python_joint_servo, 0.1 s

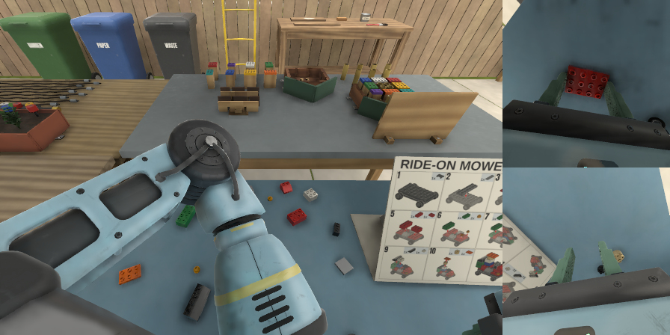R joints 122 68 -105 136 83 -81 -20, 359 -281 862, 0 -1 -100, -100 3 0, 41. L joints 115 -8 -121 126 69 -67 -72, 197 -27 753, -1 0 -100, 52 85 0, 63. Torso joints 389. Base. Head 20 43. Camera 199 28 1297, 69 25 -68, 34 -94 0
right.servo_j([2.134, 1.185, -1.836, 2.370, 1.441, -1.419, -0.351])
right.gripper.move(0.041)
left.servo_j([2.013, -0.147, -2.108, 2.194, 1.203, -1.176, -1.259])
left.gripper.move(0.063)
torso.move(0.389)
base.move(0.000, 0.000, 0.000)
head.move(0.346, 0.751)

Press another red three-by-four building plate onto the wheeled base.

left.gripper.move(0.053)
